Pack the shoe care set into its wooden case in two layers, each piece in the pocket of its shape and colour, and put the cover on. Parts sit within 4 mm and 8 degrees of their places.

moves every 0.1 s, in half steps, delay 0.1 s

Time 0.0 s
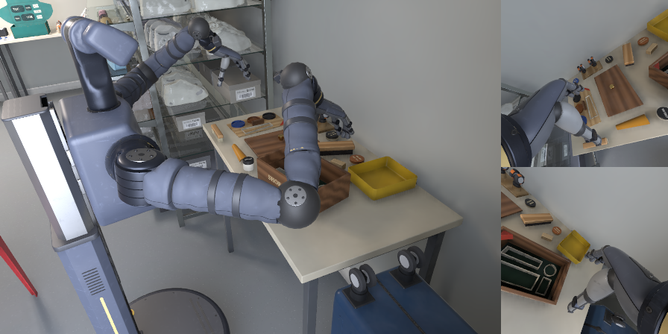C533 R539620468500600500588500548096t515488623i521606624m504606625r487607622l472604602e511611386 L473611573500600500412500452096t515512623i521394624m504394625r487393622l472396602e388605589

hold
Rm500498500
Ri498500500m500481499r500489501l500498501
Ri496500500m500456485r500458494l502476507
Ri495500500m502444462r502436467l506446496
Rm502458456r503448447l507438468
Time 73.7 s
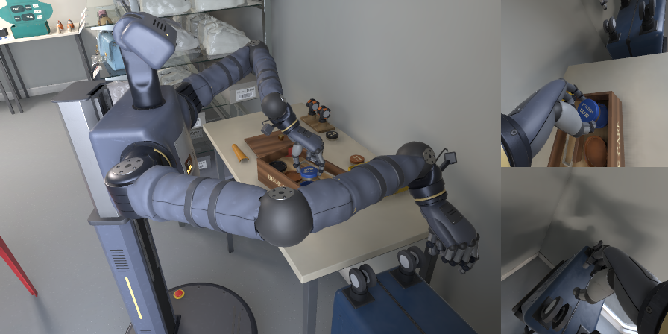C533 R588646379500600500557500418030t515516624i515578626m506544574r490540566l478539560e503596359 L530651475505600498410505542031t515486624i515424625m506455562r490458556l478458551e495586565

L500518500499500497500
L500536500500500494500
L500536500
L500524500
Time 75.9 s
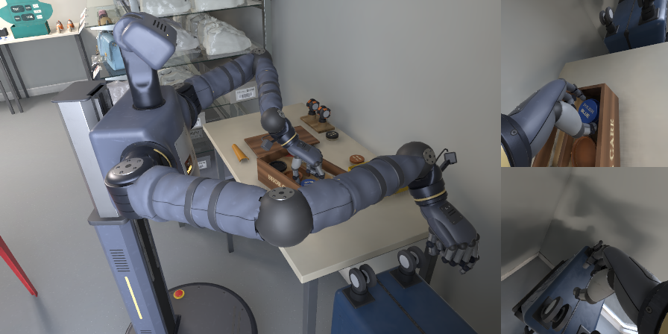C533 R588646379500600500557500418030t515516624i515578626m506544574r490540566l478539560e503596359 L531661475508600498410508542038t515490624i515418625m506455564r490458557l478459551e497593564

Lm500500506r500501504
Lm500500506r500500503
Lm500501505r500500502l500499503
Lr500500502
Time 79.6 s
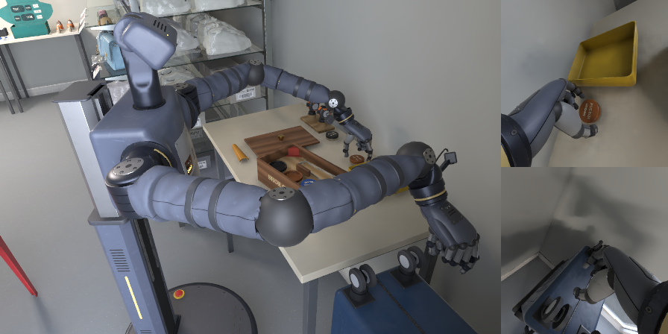C533 R588646379500600500557500418030t515516624i515578626m506544574r490540566l478539560e503596359 L583676532500600500414500551043t515493624i515413625m506457574r490460566l479461560e491605572

L500502500e502496501
Le501496498
hold
Lt500496500i500504500
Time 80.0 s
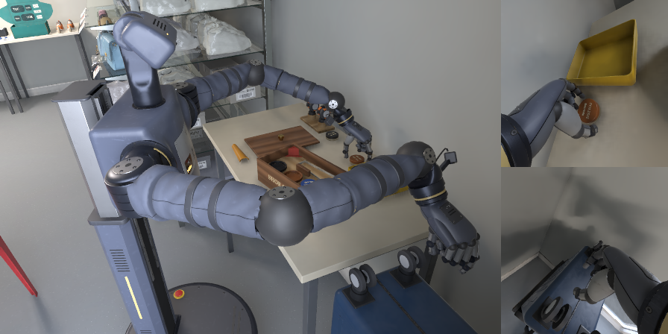C533 R588646379500600500557500418030t515516624i515578626m506544574r490540566l478539560e503596359 L582677532500600500414500551043t515493624i515413625m506457574r490460566l479461560e491605571

Li500505500
Lt500496500
Lt500496500i500505500
Lt500496500i500505500
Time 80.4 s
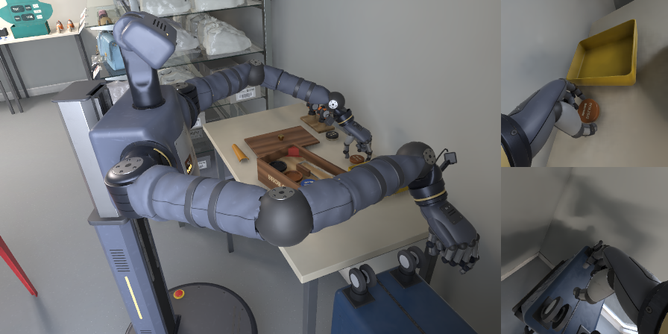C533 R588646379500600500557500418030t515516624i515578626m506544574r490540566l478539560e503596359 L583677532500600500414500551037t515489624i515418625m506457574r490460566l479461560e491605571

Li500505500
Lt500497500i500505500
Li500504500
Lt500490499i501510499m500500497r500500498l500500498
Lt501484498i502515497r500500497
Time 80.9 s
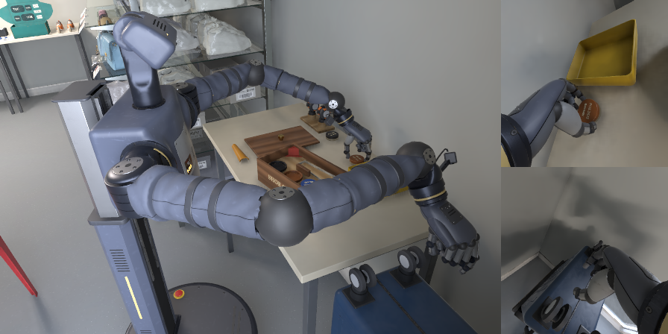C533 R588646379500600500557500418030t515516624i515578626m506544574r490540566l478539560e503595359 L583677532500600500414500551033t515487625i515422626m506457574r490460566l479461560e491605571

L500498500t501483498i502516497m500500497l501500497
L498482499t501481497i501518497m500500497r500500497
L497462497498502499500i501517497m500500497r500500497l501499497
L488438492498504499500m500500497
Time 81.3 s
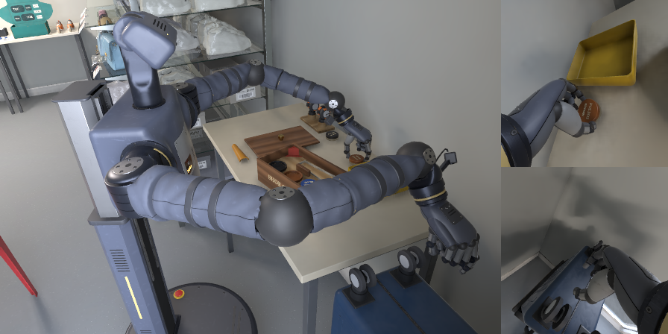C533 R588646379500600500557500418030t515516624i515578626m506544574r490540566l478539560e503595359 L582674532500600500414500551031t515486624i515424625m506457570r490460563l479461557e490603572

L475422486500504500500m500500497r500500497l500500498e478458516
L458420474500504500500m500500497r500500497l500500498
L440428464500506500500
L428444455499506502500m500500497r500499497l500499498
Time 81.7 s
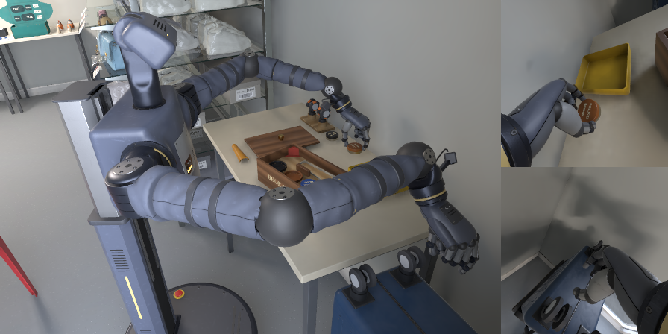C533 R588646379500600500557500418030t515516624i515578626m506544574r490540566l478539560e503596359 L576658527501600500416501554030t515485624i515423625m506456566r490460559l479460554e484595577

L420458450499506502500
L416472447499506502500
L414482447500506500500m500499498r499499499l500499499e469490517
L411490443500506500500e472490514
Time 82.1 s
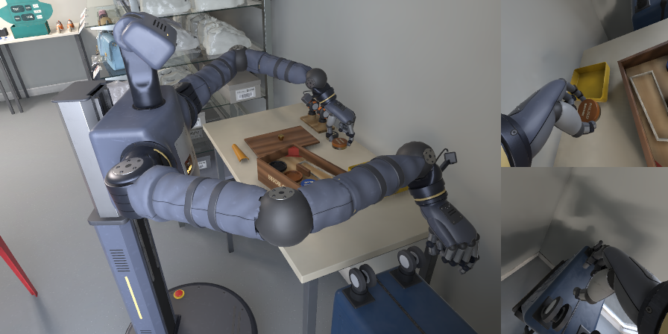C533 R588646379500600500557500418030t515516624i515578626m506544574r490540566l478539560e503596359 L558650516501600500418501558030t515485624i515423625m506456564r490459557l479459552e476592582

L411496443499506502500e477492511
L411500443499506502500m500499500r500498499
L411504443499506502500
L413506444499506502500
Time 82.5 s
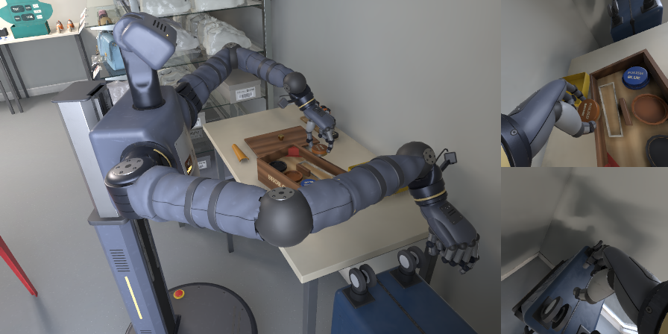C533 R588646379500600500557500418030t515516624i515578626m506544574r490540566l478539560e503596359 L539649504501600500421501561031t515485624i515423625m506455563r490458556l478458551e472592584

L416506447499506502500
L430504456
L449502469500504500500
L473502480
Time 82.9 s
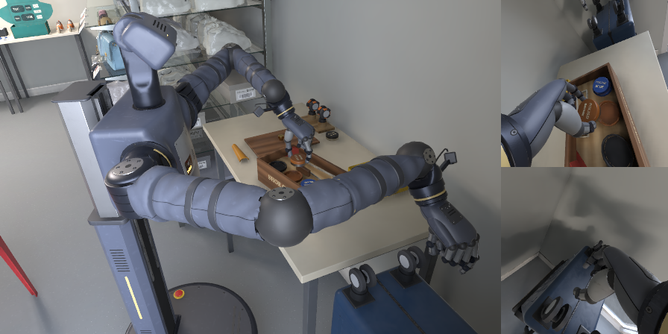C533 R588646379500600500557500418030t515516624i515578626m506544574r490540566l478539560e503596359 L522650493501600500423501564031t515485624i515423625m506455563r490457556l478458551e473592583

L488502492
hold
L498498499
hold
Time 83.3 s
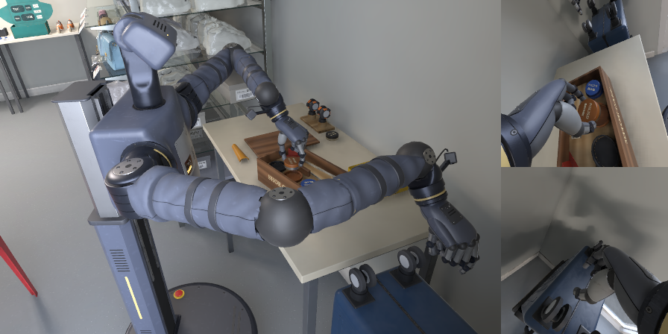C533 R588646379500600500557500418030t515516624i515578626m506544574r490540566l478539560e503596359 L519651491501600500424501565031t515485624i515423625m506455563r490457556l478458551e473592583

hold
L503520499503500503500e513496492
L505538497505500504500e521498488
L503536497505500504500
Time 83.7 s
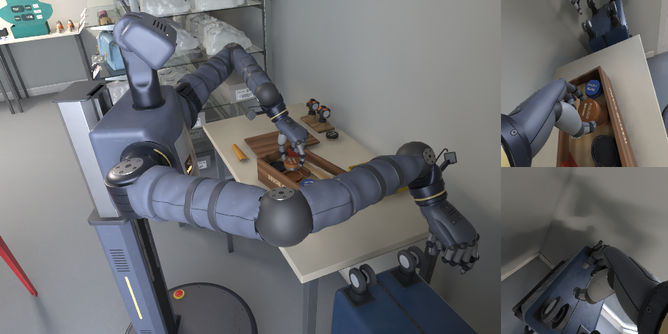C533 R588645379500600500557500418030t515516624i515578626m506544574r490540566l478539560e503596359 L519653491499600501424498565031t515485624i515423625m506455563r490457556l478458551e476591581

L501526498
L498520499
L497518501
L500514500
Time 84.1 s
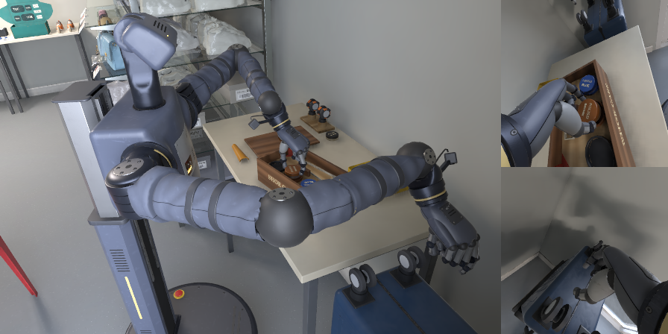C533 R588646379500600500557500418030t515516624i515578626m506544574r490540566l478539560e503596359 L520659491498600503424497565031t515485624i515423625m506455563r490457556l478458551e478593581

L500512500
L500508500
L500504500
L500502500
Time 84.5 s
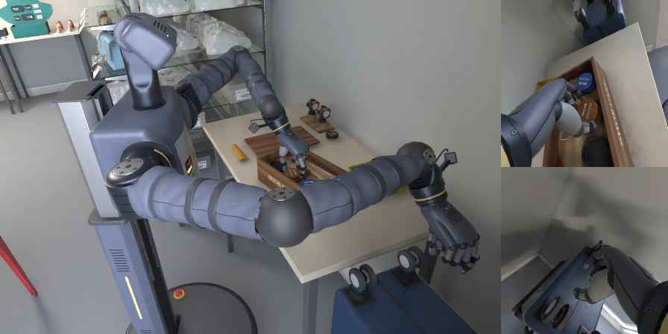C533 R588646379500600500557500418030t515516624i515578626m506544574r490540566l478539560e503596359 L520662491498600503424497565031t515485624i515423625m506455563r490457556l478458551e478594580

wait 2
Lt501491499i501509499
Lt500499500i500500501
Lt500501500i500498500
Lt500503500i500497500
Lt500504500i500497499
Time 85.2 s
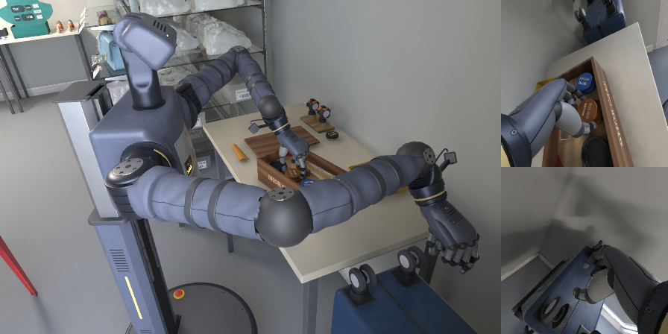C533 R588646379500600500557500418030t515516624i515578626m506544574r490540566l478539560e503596359 L520662491498600503424497565035t515488624i515421626m506455563r490457556l478458551e478594580

Lt500504500i500495500m500501503r500501502l500501501
Lt500502500i500497500m500501506r500503503l500500503
Lr500502506l500501504
Lt500499500m500500506r500501504
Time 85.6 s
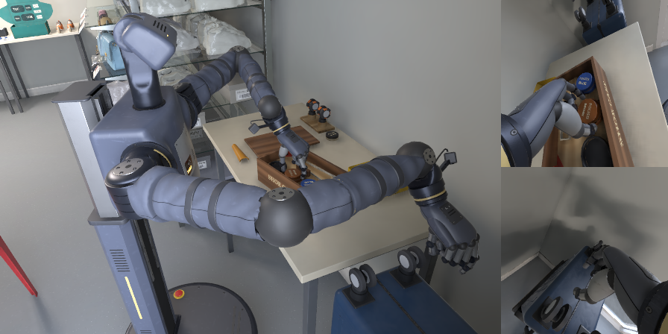C533 R588646379500600500557500418030t515516624i515578626m506544574r490540566l478539560e503596359 L520662491498600503424497565039t515491624i515417626m506456568r490460559l478459554e478594580

Lm500500505l501502504
Lm500501505r500500502
Lr500500502l501501503
Lr500500502
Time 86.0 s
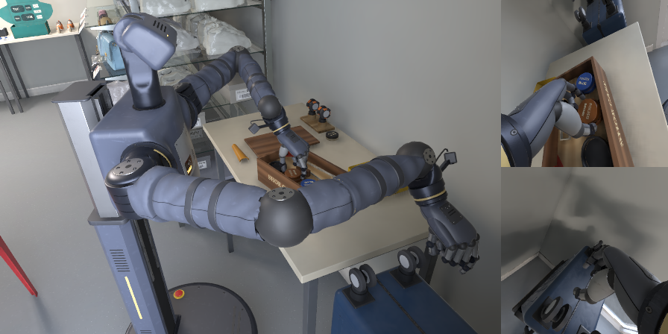C533 R588646379500600500557500418030t515516624i515578626m506544574r490540566l478539560e503596359 L520662491498600503424497565038t515490624i515417626m506457574r490460563l479461558e478594580

L499492502t500503500i500496500r500500502l500500502
L502476507r500500502
L510462520t500503500r500500502
L524456542498498499500
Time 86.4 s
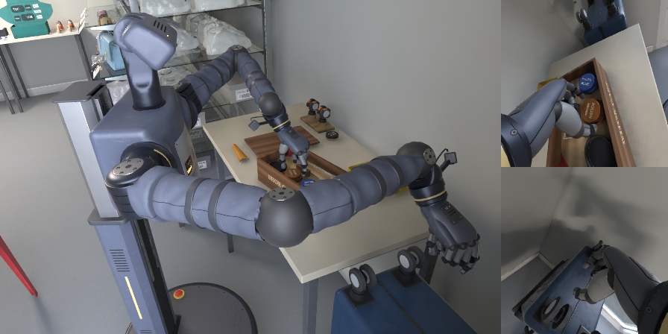C533 R588646379500600500557500418030t515516624i515578626m506544574r490540566l478539560e503596359 L521656494498600503424497564042t515493624i515413626m506457574r490460565l478461560e475593582

L536462564498496499500
L543478580500496500500
L547492587500496500500e450512524
L549500588500496500500
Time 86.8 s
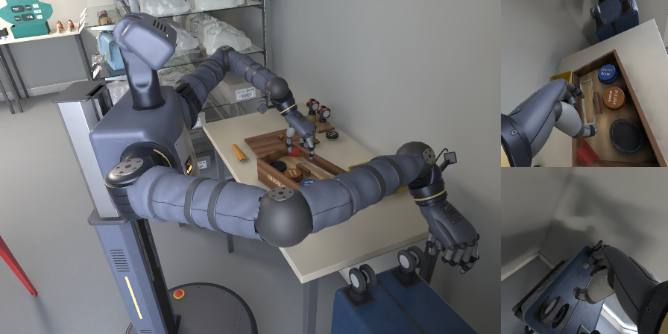C533 R588646379500600500557500418030t515516624i515578626m506544574r490540566l478539560e503596359 L530652509498600502422497562043t515493624i515413626m506457574r490460566l478461560e464595588

L549504588501496498500
L549510588501496498500
L547514587498496499500
L547514587500496500500
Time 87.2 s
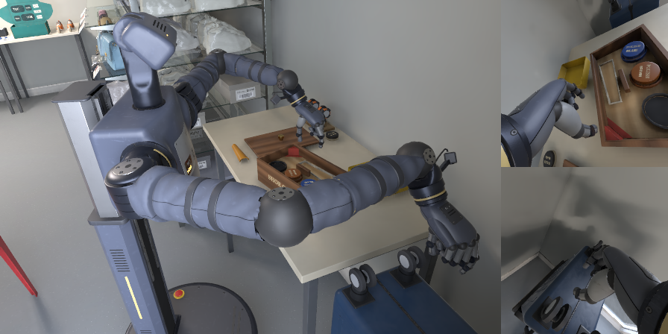C533 R588646379500600500557500418030t515516624i515578626m506544574r490540566l478539560e503596359 L540654529499600501420498560043t515493624i515413626m506457574r490460566l478461560e458599590

L549514588501494498500
L549516588501494498500
L547518587e509498497
L548518585501496498500e516496495
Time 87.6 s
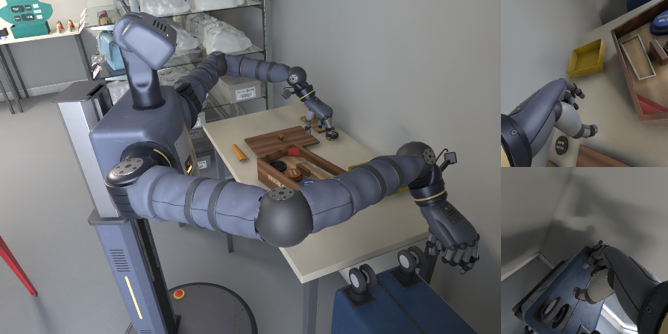C533 R588646379500600500557500418030t515516624i515578626m506544574r490540566l478539560e503596359 L551657548499600501418499557043t515493624i515413626m506457574r490460566l478461560e458600590

L548518585501494498500e523500493
L547518587500496500500e527498490
L549514588500496500500
L549514588501496498500
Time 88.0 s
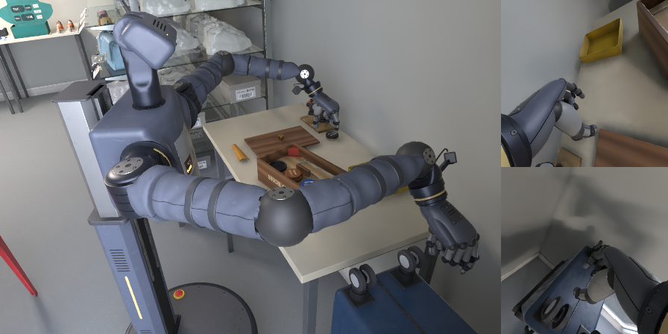C533 R588646379500600500557500418030t515516624i515578626m506544574r490540566l478539560e503596359 L561661568499600500416499554043t515493624i515413626m506457574r490460566l478461560e465599588

L542512577501496498500
L533506559501496498500
L521502539
L510500520
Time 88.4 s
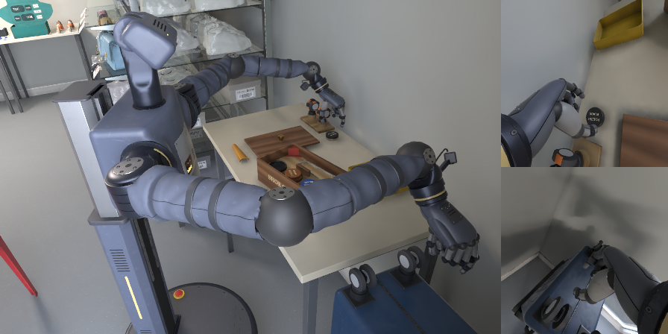C533 R588646379500600500557500418030t515516624i515578626m506544574r490540566l478539560e503596359 L569663581500600500415500552043t515493624i515413626m506457574r490460566l478461560e473601584

L504498508
L501498503
hold
hold
L498530499500498500500
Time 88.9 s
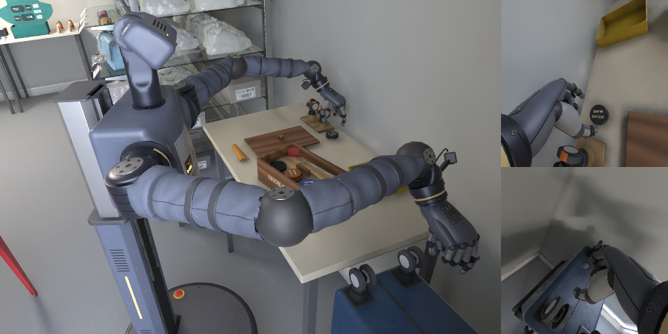C533 R588646379500600500557500418030t515516624i515578626m506544574r490540566l478539560e503596359 L569663582500600500415500552043t515493624i515413626m506457574r490460566l478461560e474601584

L498560499
L498562499
L500548500e512512496
L500530500
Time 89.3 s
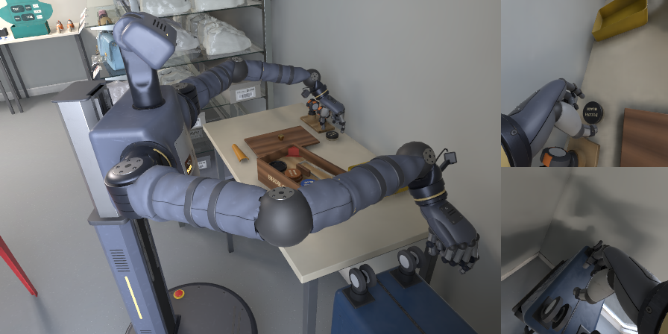C533 R588646379500600500557500418030t515516624i515578626m506544574r490540566l478539560e503595359 L569674582500600500414500551043t515493624i515413626m506457574r490460566l478461560e475605583

L501514498500500500500
hold
L500500500
hold
